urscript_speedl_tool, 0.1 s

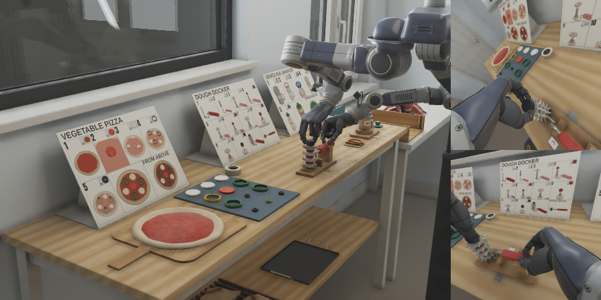R 390 625 2060, -39 74 -55, -82 0 58, 0, tips 16 38 123, 16 59 124, 7 45 65, -10 42 58, -22 41 52. L 308 586 1944, 0 100 0, 84 0 55, 22, tips 16 -30 123, 23 -66 125, 6 -67 125, -10 -40 62, -21 -40 56. Base. Camera 713, 0 31 95, 100 0 0

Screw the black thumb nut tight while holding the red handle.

speedl(in_tool([0.000, 0.000, 0.000, 0.00, 0.00, 0.00]), a=5) # right
rq_move(254) # right
set_thumb([0.000, 0.000, 0.000]) # right
set_index([0.000, 0.000, 0.000]) # right
set_middle([0.000, 0.000, 0.000]) # right
set_ring([0.000, 0.000, 0.000]) # right
set_little([0.000, 0.000, 0.000]) # right
speedl(in_tool([-0.007, -0.010, 0.002, 0.00, -0.02, 2.03]), a=5) # left
rq_move(236) # left
set_thumb([0.000, 0.000, 0.000]) # left
set_index([0.000, 0.000, 0.000]) # left
set_middle([0.000, 0.000, 0.000]) # left
set_ring([0.001, 0.000, -0.015]) # left
set_little([-0.005, 0.007, -0.010]) # left
set_base([0.000, 0.000, 0.00])
